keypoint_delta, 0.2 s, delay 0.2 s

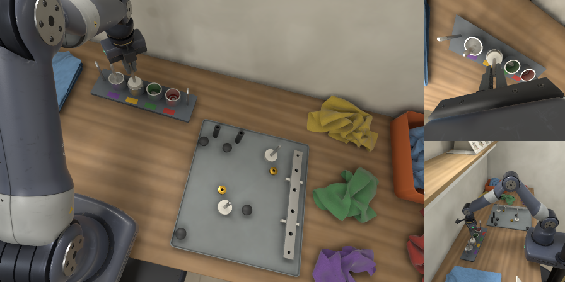R -184 674 513, 0 100 0, 86 0 51, 9. Base. Camera 812, 10 92 38, 99 -11 0

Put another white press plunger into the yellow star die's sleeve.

R500506500508501504493501495 B500500500
